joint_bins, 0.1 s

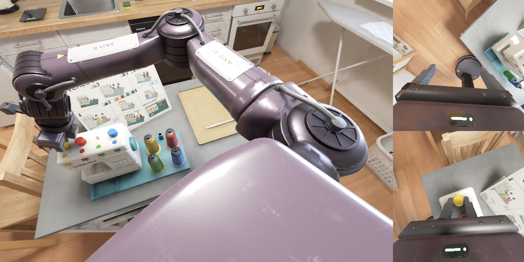R joints 94 12 -97 80 -58 -4 -71, 579 97 260, 30 36 -88, 77 -64 0, 27. L joints -23 138 20 97 -74 43 138, 466 385 397, -4 0 -100, 29 -96 -1, 110. Torso joints 816. Base. Head -44 57. Camera 107 -46 713, 38 -38 -84, -70 -72 0

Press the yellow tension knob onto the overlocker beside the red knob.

128 128 128 128 128 128 128 0 128 128 128 128 128 128 128 255 128 128 128 128 128 128
